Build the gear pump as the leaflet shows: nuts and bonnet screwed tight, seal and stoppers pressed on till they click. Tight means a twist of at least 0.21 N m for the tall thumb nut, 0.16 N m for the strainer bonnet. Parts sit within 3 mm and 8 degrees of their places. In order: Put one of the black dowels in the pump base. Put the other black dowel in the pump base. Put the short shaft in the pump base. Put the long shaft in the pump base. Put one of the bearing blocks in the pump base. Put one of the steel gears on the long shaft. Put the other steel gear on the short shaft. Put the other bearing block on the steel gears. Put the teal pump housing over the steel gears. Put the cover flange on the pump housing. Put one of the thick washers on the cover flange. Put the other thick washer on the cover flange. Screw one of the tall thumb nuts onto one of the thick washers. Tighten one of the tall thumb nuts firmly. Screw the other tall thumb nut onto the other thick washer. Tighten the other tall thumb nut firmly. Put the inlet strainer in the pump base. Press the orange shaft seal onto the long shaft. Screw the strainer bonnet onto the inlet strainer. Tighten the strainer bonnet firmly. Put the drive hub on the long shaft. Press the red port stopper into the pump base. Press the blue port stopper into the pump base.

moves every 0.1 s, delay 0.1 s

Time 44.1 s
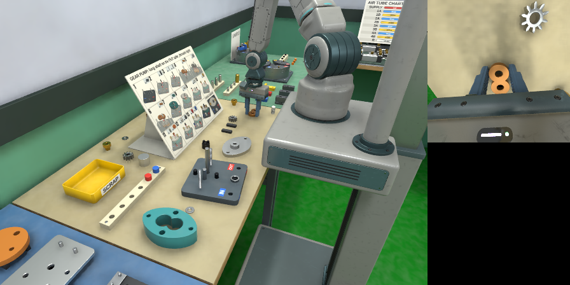C531 R540631527500600500414500551036e555488512

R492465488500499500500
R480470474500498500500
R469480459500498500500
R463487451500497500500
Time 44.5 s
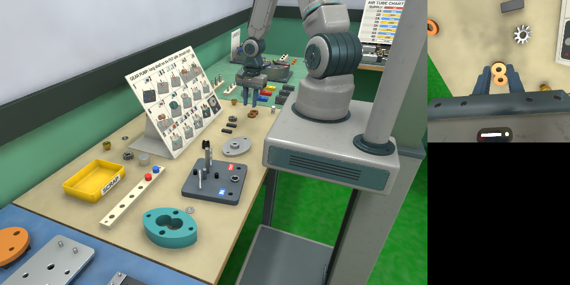C531 R530620515500600500413500549026e554478501

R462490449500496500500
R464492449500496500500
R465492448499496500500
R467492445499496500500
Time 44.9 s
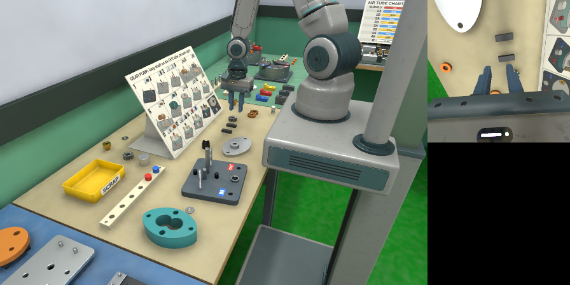C531 R515616493500600500410500544026e540473486

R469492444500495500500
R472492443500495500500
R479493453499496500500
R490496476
